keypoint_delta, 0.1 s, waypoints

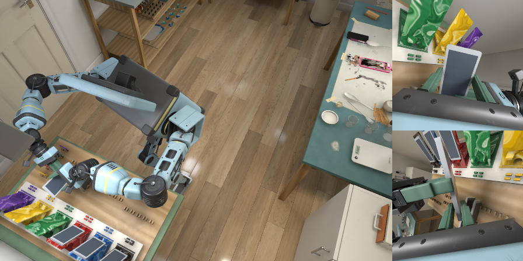R -629 1228 513, 53 70 -48, -82 56 -9, 17. L -627 1210 457, -82 56 -9, -53 -69 49, 67. Base. Camera 1417, -1 86 51, 100 1 0

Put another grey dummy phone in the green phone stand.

R500500500512492503486510500 L500500500505507494495493504 B500500500
